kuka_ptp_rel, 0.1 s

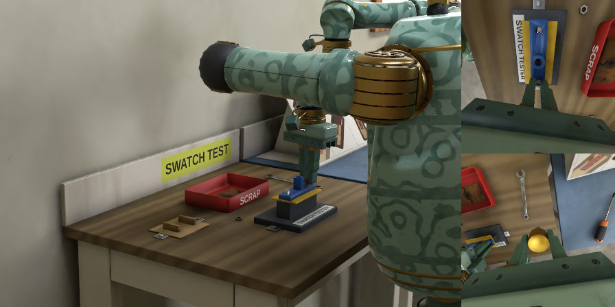R joints 122 64 -105 121 -113 110 -160, 406 -288 1061, 1 1 -100, 0 -100 -1, 37. L joints 99 0 -101 102 117 -95 29, 351 -73 941, 0 0 -100, 98 -21 0, 12. Torso joints 322. Base. Camera -387 1345 1387, 54 -81 -24, -83 -56 1

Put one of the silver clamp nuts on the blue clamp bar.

R: GRIP(32.0)
L: PTP_REL {A1 -2.18, A2 0.41, A3 2.01, A4 0.02, A5 -0.36, A6 -3.16, A7 -10.37}
L: GRIP(0.4)
